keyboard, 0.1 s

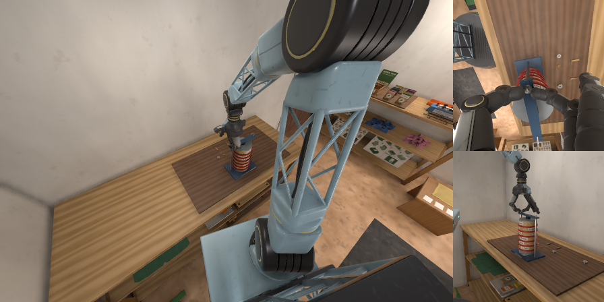R 34 607 593, 0 100 0, -37 0 93, 10, tips 0 -19 158, 30 105 172, 0 14 160, -30 105 172. Head -17 48. Camera 885, 0 74 67, 100 0 0

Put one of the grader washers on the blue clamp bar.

> f1 x10
